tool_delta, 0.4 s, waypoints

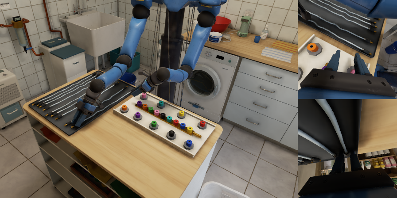R -340 796 835, -45 71 -55, 78 0 -63, 21. L -41 748 1073, -67 71 22, 30 0 95, 44. Base. Camera 820, 3 60 80, 100 -5 0

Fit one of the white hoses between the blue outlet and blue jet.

R500500501500499500479 L500500500 B500500500
